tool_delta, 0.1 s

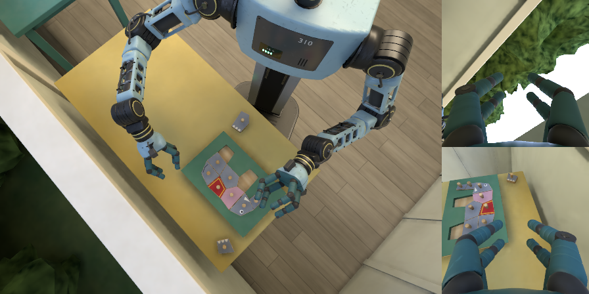R -178 829 121, 38 71 -60, -84 0 -54, 38, tips 19 -27 131, 19 27 131, -19 27 131, -19 -27 131. L 119 692 6, -68 -16 -71, 60 -69 -41, 38, tips 19 27 131, 19 -27 131, -19 -27 131, -19 27 131. Base. Camera 976, -1 97 22, 100 1 0

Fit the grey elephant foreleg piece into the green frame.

R500500500500500500499t500500500i500500500m500500500r500500500 L476368496546542409499m500500500r500500500 B500500500
